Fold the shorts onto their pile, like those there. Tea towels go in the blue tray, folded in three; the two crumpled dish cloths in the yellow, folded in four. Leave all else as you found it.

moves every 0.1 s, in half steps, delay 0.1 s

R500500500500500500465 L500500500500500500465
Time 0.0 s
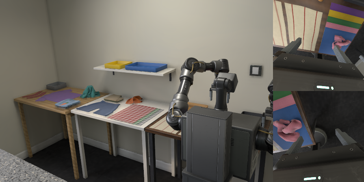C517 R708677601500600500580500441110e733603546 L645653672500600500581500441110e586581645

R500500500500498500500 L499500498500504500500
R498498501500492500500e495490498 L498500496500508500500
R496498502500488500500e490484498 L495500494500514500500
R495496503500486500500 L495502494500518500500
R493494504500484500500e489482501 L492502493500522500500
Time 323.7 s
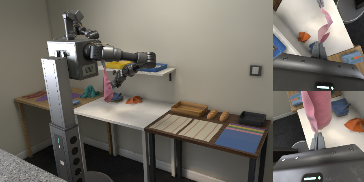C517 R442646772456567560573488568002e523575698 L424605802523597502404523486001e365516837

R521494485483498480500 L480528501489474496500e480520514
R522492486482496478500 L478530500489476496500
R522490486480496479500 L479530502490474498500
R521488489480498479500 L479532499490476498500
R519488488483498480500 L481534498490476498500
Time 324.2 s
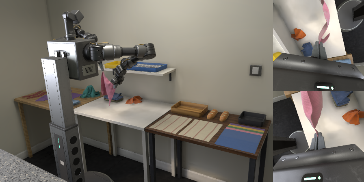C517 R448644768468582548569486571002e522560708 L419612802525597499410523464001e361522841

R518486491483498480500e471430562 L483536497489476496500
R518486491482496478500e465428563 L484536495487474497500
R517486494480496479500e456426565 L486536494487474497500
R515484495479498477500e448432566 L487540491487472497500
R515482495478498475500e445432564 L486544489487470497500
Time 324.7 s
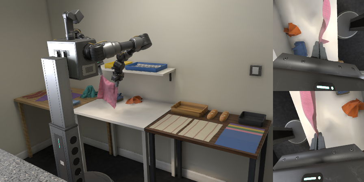C517 R452641766482592534565485575002e515544722 L416621801528596495420520443001e357531845

R515480495480496474500e439436562 L487544488487470497500
R516480496481496476500 L487544488487472497500
R514480497482498478500 L488540490489474496500
R510484497484498481500 L490536489491478496500
R508486498488498486500 L494526492494484496500
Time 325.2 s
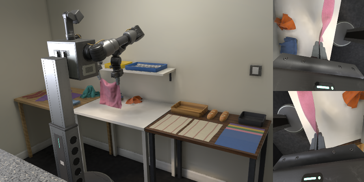C517 R456636765501598518560485579002e501529736 L413632799532595493437515424001e355542847

L496514496496492500500
R502496499498500496500 L499504498498496501500
R501500497 L502500499
hold
hold
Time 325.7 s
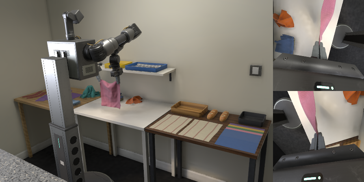C517 R457634765506599514559485579002e496525739 L412635798533594492442514420001e354546848

hold
hold
R497502499
R497502499
hold
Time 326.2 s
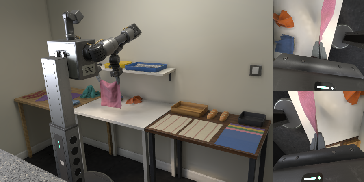C517 R457635765506599514559485579002e496525739 L412635798533594492442514420001e354546848

hold
L498500501
hold
hold
hold
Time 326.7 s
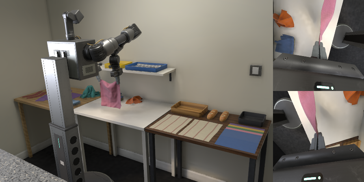C517 R456635765506599514559485579002e496525740 L412635798533594492441514420001e354546848

hold
hold
hold
R501508502498500501500 L500508500
R502516504 L501516502498500501500
R504524504496498502500 L504524504496500502500
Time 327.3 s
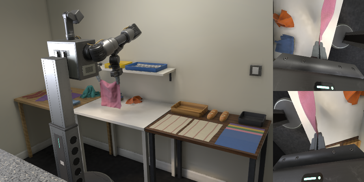C517 R457635765506599514559485579002e496526740 L412635798533594492441514420001e354546848

R505528506497498504500 L505528506496500502500
R508534507496500504500 L505534506496500502500
R508538507496500504500 L505538509496500502500
R509540509 L507540510497500504500
R507538510496500502500e514552497 L507538510497500504500e499524498
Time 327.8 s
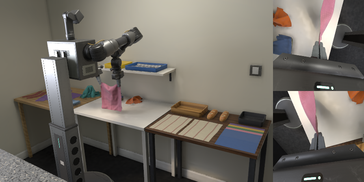C517 R458643767503599510559490580002e498533740 L413643800531594490441511420001e353553849

R508536512496500502500 L507536510496500502500e500520500
R510534511495500503500 L507534510496500502500e497524499
R509530513 L508530512496500502500e497522499
R509528513497500504500 L509528513496498502500
R510528515 L511526517496498502500
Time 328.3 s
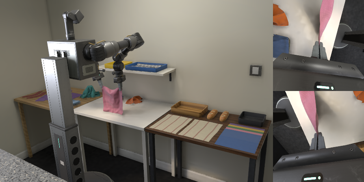C517 R460651769501600507559494580002e500543740 L415651802529595487441507420001e353559849

R513526518 L514526520
R517526520498498501500e505532497 L517526520499500503500
R518524522496498502500e510542493 L517524520499500503500
R519524524496500502500e505536497 L519524524496500502500
R517522525 L519522524
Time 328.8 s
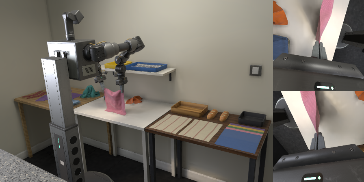C517 R464658774499600505559497581002e501551740 L418658807527595485441504419001e354564848

R517524525498500501500 L517524525496500502500
R517524525497500504500 L515524526
R517524525 L517524525496500502500
R519524524498500501500 L519524524
R519526524 L520526526500500500500
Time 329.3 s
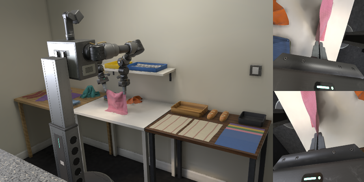C517 R468664780497600503559500581002e500556741 L423664813526595482441501420001e356567847

R518528527504500498500e492530506 L521526528504500498500
R520530530507500496500e497540499 L522530529507500496500
R523530531508500494500 L523530531509498495500
R526530529508500494500 L523530531508498494500
R523528531510500493500 L523528531508500494500
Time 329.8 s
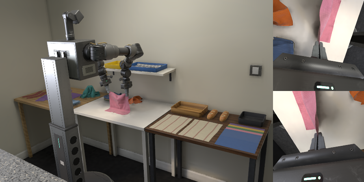C517 R473671787499600505559496581002e498564742 L428671820527595485441504420001e359572845

R522526529510500493500 L521528528508500494500
R518524527508500494500 L520524526508500494500e514512493
R515520521 L515520521506500495500
R511514517505500497500e496520500 L513514516504500496500
R506508508e502516495
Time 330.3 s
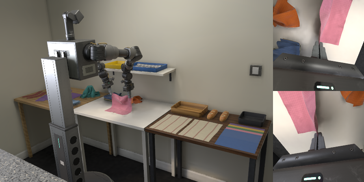C517 R478677794504599511559488580002e496569743 L433677827532594491441512420001e361575844

hold
hold
hold
hold
hold
hold
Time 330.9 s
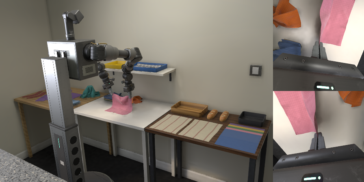C517 R479679795505599513559487580002e496571743 L434678828533594492441514420001e362576844

R502498499 L500500500
hold
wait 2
R498504496504498496500 L497504495505500497500
R494506492510498493500 L495506489511498495500
R490510485514498488500 L489508483515498490500
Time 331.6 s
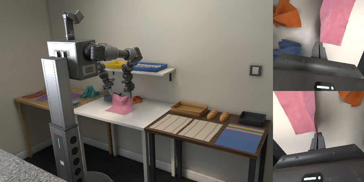C517 R479679795506599514558485580002e496571742 L434679828533594493441515420001e361576844

R488510481518500487500 L490508480518498487500
R486512478520500486500 L486512478520498486500
R489512479521500487500 L486514478520498486500
R488514481517498489500e512532476 L487514479516500487500
R490516480514500488500e509536478 L487514479515500490500
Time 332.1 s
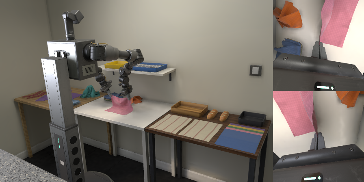C517 R476681791516595528555468577002e499574739 L431681823543590507445532423001e356581844

R487516479512500489500e504534482 L487514479513500491500
R487516479513500491500e501526488 L487518479513500491500
R487516479513500491500e501526488 L488518481512500489500
R487520479512500492500e504538478 L487520479511500490500
R488520481512500492500e503546471 L487518479512500492500
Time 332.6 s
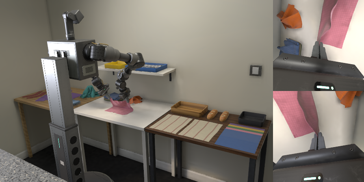C517 R473685786523589538552455573002e501582734 L428685819550585517448545428001e353588842

R490520480512500492500 L487520479512500492500e484538486
R489522479512500492500 L489520479512500492500e476546483
R489522479510500493500e499534480 L488522481510500493500e475546481
R486524480510500493500e498540474 L488524481510500493500e478548478
R486526480510500493500e495536480 L487526479511500490500e478552473
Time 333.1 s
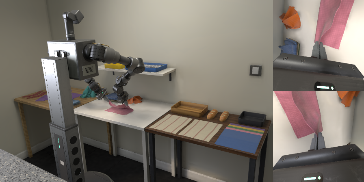C517 R471690781529584546549445568002e500591729 L425690814555580525451555432001e348598839

R486530480512498492500e489532488 L487530479511500490500e475556468
R487532479512498492500e487530491 L487532479512500492500e476556465
R487532479510500493500e486528494 L488532481510500493500e478556462
R488530481509500495500e482526500 L488530481510500493500e479552463
R490524485507500496500e483518506 L490524485508500494500e484542468
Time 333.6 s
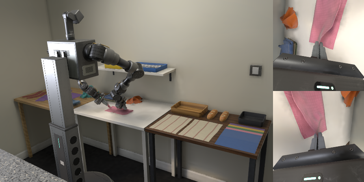C517 R467698776534577553545437563002e498600725 L422698809560574531455563437001e343611831

R494520488507500496500 L492518488e487532475
L496510493504500498500e493518486
R499504498
hold
hold
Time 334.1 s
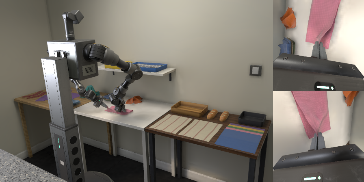C517 R466702774536574557543433560002e495602727 L420702806562571534456567440001e340618826

R499504498 L499504498501498502500
R496510497 L498510496504494503500
R496514496499500498500 L498514496504494504500
R496512496499500498510 L498512496503494505510
R498508496500500500506 L499508498502496504506
